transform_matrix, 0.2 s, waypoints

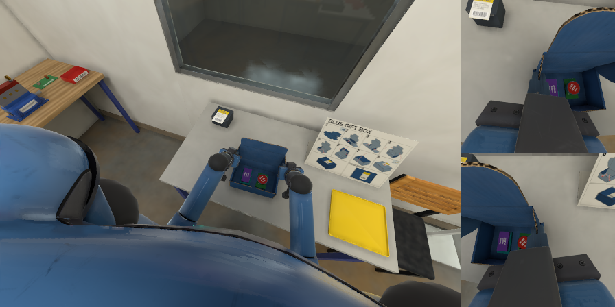R 516 -121 203, 67 13 -73, 21 -98 2, 2. L 514 123 202, 68 -12 -73, -20 -98 -3, 2. Base. Head 17 59. Camera 95 20 925, 49 15 -86, 29 -96 0
right matrix: 0.708 0.211 0.674 0.516 0.170 -0.977 0.127 -0.121 0.685 0.025 -0.728 0.203; gripper: 0.002
left matrix: 0.709 -0.204 0.675 0.514 -0.169 -0.978 -0.118 0.123 0.685 -0.031 -0.728 0.202; gripper: 0.002
base: 0.000 0.000 0.000
head: 0.297 1.028

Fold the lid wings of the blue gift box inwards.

right matrix: 0.716 0.073 0.694 0.513 0.056 -0.997 0.047 -0.115 0.696 0.005 -0.718 0.200; gripper: 0.000
left matrix: 0.714 -0.066 0.698 0.512 -0.054 -0.998 -0.038 0.116 0.698 -0.011 -0.716 0.201; gripper: 0.000
head: 0.294 1.028
